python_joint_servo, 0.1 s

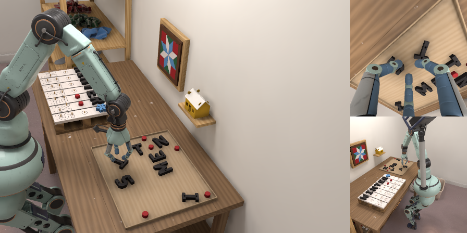R joints 37 18 118 10 37 -65, 318 -245 102, 0 2 -100, 94 35 1, 32, tips 0 -24 147, 21 12 147, -20 12 146. Torso joints 246. Base. Camera -41 -1250 1077, 42 70 -58, 88 -46 9
arm.servo_j([0.640, 0.320, 2.063, 0.182, 0.649, -1.135])
arm.gripper.move(0.032)
arm.move_thumb(0.000, -0.024, 0.147)
arm.move_index(0.021, 0.012, 0.147)
arm.move_middle(-0.020, 0.012, 0.146)
torso.move(0.246)
base.move(0.000, 0.000, 0.000)

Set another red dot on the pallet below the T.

arm.servo_j([0.738, 0.423, 1.925, 0.187, 0.683, -1.239])
arm.gripper.move(0.031)
arm.move_index(0.020, 0.012, 0.147)
